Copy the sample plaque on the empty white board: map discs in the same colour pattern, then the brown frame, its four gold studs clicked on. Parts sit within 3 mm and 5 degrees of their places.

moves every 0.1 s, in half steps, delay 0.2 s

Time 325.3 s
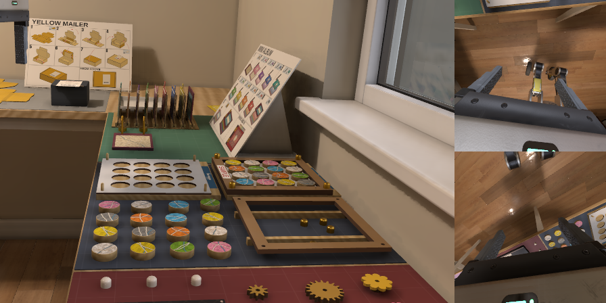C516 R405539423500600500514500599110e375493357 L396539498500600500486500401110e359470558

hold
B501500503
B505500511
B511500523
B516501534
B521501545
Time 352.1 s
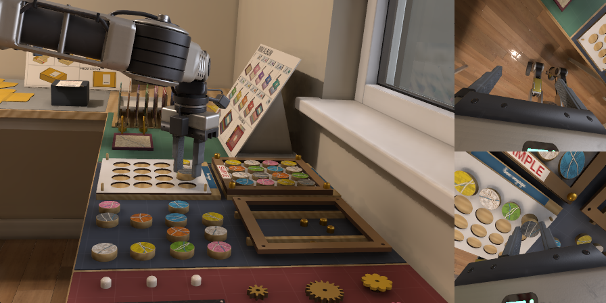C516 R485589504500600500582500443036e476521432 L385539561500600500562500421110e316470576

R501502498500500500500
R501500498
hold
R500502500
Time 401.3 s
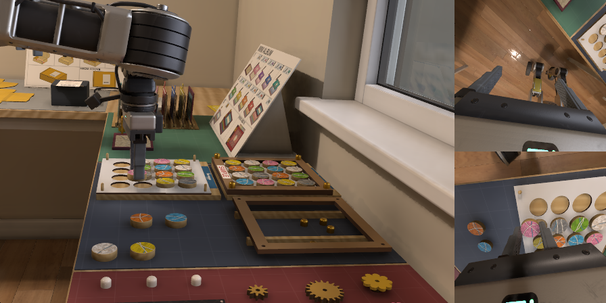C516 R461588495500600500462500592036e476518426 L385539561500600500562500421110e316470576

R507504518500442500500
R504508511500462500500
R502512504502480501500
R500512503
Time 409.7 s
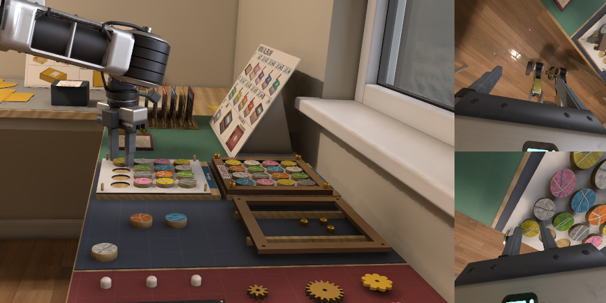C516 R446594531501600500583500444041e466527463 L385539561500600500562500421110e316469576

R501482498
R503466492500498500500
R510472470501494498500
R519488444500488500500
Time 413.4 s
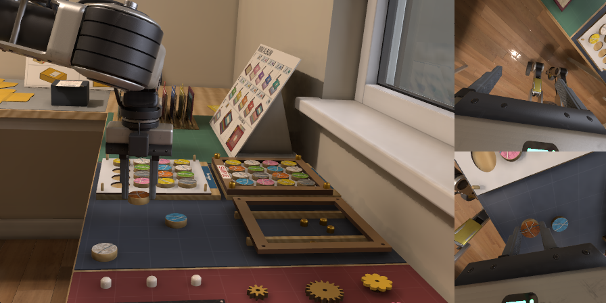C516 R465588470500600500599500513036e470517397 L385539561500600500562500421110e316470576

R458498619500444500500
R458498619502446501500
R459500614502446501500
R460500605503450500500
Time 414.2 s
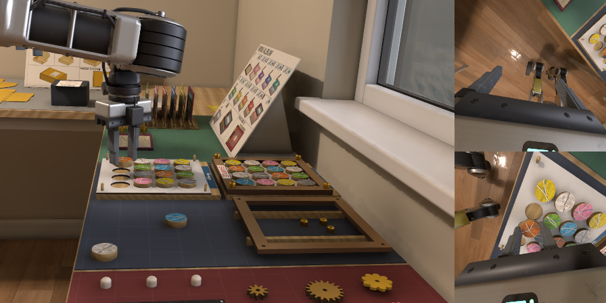C516 R449588516500600499563500577036e473521447 L385539561500600500562500421110e316469576

R498512509
R500508500
hold
hold
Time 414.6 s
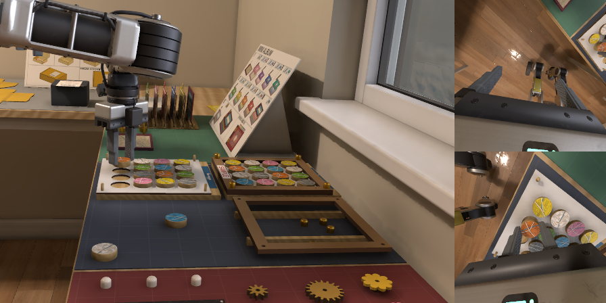C516 R448590521500600500558500581036e471522453 L385539561500600500562500421110e316469576

R500500500500498500500
hold
R500500500500500500500
R500502500
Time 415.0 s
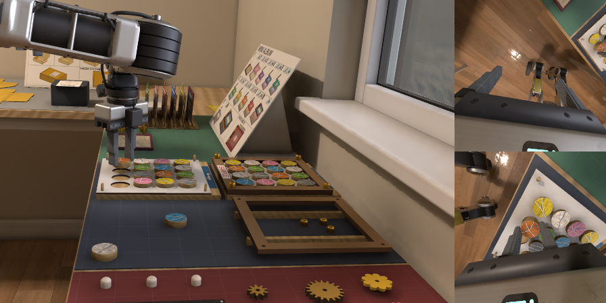C516 R448590520500600500558500582036e471522453 L385539561500600500562500421110e316469576

R500510500
R500518500500502500500
R500518500
R500512500
R500508500
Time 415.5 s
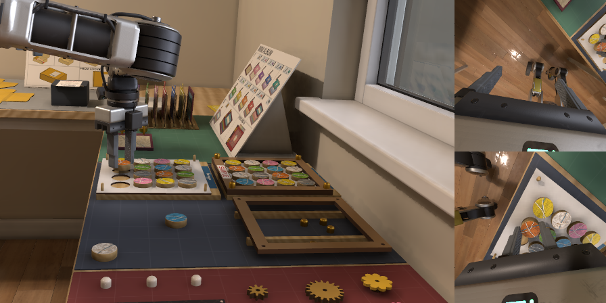C516 R448592520500600500558500581036e471523453 L385539561500600500562500421110e316469576

R500504500500500500510
R500502500500500500509
hold
hold
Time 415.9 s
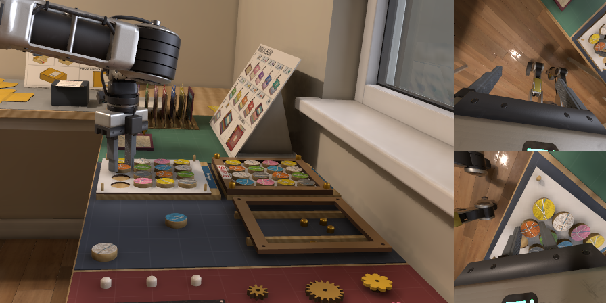C516 R448594520500600500558500581036e471524454 L385539561500600500562500421110e316469576

R500496500
R501480498
R502466491500502500500
R504472465500510500500
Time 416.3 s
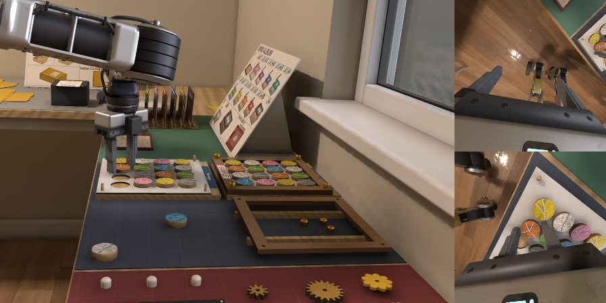C516 R448594520500600500558500581045e471524454 L385539561500600500562500421110e316469576

R508488436500520500500
R516498406500530500500
R517500385500536500500e521488393
R517502375500538500500
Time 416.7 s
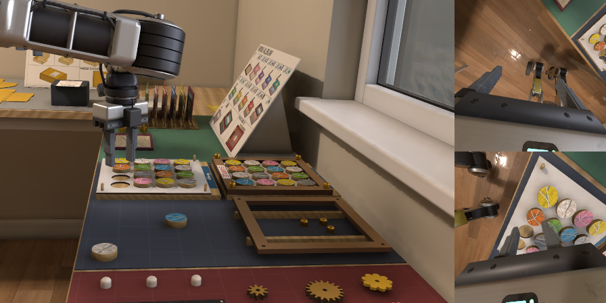C516 R448589513500600500564500577045e473521446 L385539561500600500562500421110e316469576

R518500373499538502500
R518502373497538500500
R518502373497540500500
R518500373499540502500
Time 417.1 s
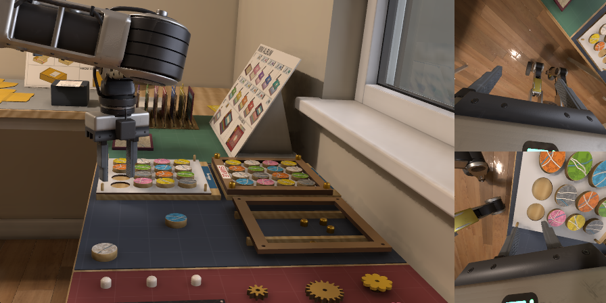C516 R452589488500600501583499556045e476519421 L385539561500600500562500421110e316470576

R517500375500538500500
R517500375498538499500
R516502376497538500500
R517502385499536502500
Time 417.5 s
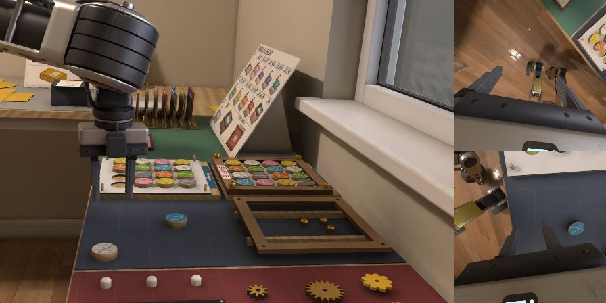C516 R455589461500600501595500530045e467517391 L385539561500600500562500421110e316470576

R514504398500532500500
R511512426500522500500
R506522452498514499500
R504522475497508500500
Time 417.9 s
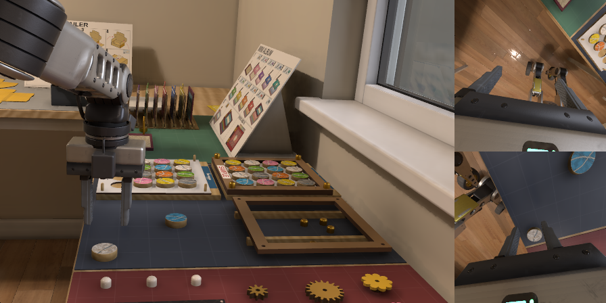C516 R458589436500600501600500504045e447510369 L385539561500600500562500421110e316470576

R503516490
R501508498
hold
hold
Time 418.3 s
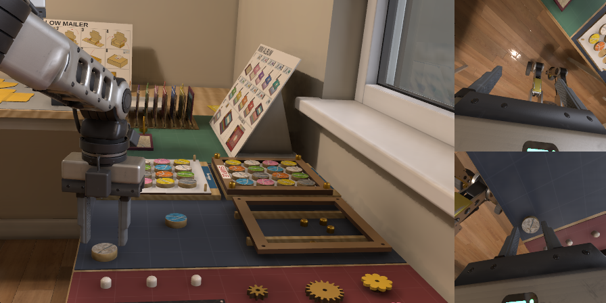C516 R459593430500600500600500497045e443509366 L385539561500600500562500421110e316470576

R500500500
R500502500
R500512500
R500520500
R502518501
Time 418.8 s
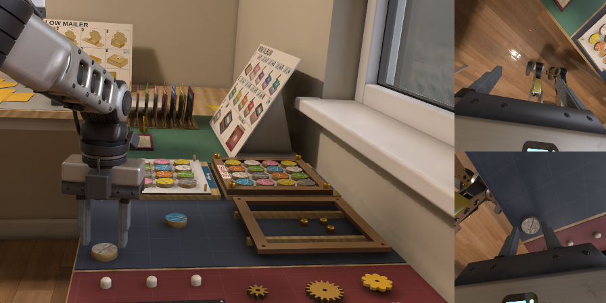C516 R459594430500600500600500498045e443509366 L385539561500600500562500421110e316470576

hold
R500502500
hold
R500500500500500500460
